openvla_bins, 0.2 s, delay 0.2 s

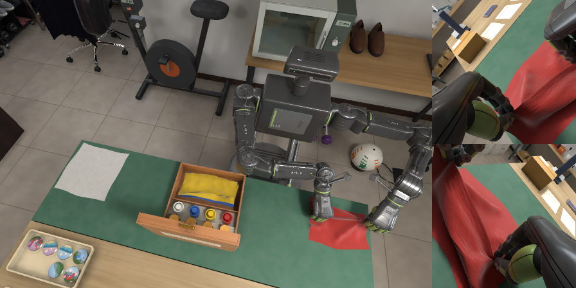R 439 303 1099, -2 56 83, 13 82 -56, 0, tips 15 37 123, 21 48 125, 3 44 124, -12 47 122, -27 49 109. L 601 317 1031, -4 55 83, 56 -68 47, 0, tips 18 -38 122, 22 -50 125, 7 -46 125, -13 -47 121, -28 -49 109. Base. Camera 1864, 1 -54 -84

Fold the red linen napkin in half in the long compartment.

127 125 124 128 128 128 0 128 128 128 128 128 128 128 128 128 128 128 128 128 128 128 128 128 128 128 128 128 0 128 128 128 128 128 128 128 128 128 128 128 128 128 128 128 128 128 128
